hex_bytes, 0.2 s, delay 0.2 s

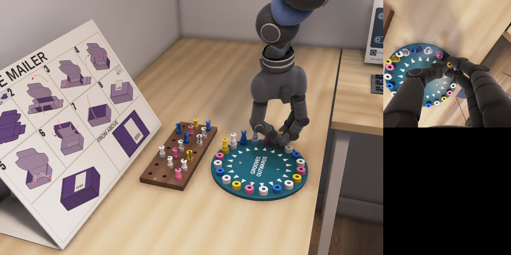R 166 493 743, 10 99 14, 98 -12 14, 0, tips 0 -7 176, 15 11 179, -15 4 175. Base. Camera 538, -3 53 85, 100 5 0

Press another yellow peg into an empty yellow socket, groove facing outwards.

800800806800800800FFF800800800800800800800800800800800800
